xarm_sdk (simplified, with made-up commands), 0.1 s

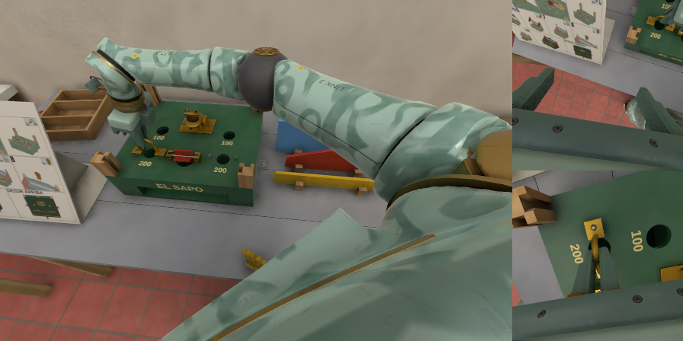R 603 -10 161, 13 16 -98, 76 -65 0, 7. L 484 221 432, 44 -2 -90, -54 -80 -25, 110. Base. Head -34 54. Camera 104 -41 571, 48 -33 -81, -57 -82 0
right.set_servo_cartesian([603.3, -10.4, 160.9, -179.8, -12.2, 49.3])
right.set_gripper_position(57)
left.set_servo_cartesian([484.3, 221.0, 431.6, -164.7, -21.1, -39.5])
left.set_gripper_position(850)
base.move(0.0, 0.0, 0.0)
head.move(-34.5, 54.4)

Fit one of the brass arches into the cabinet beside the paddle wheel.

right.set_servo_cartesian([603.2, -11.1, 155.3, -179.8, -12.2, 49.3])
right.set_gripper_position(0)
left.set_servo_cartesian([484.1, 220.7, 431.8, -164.6, -21.1, -39.5])
base.move(0.0, -0.1, 0.0)
head.move(-34.4, 54.4)
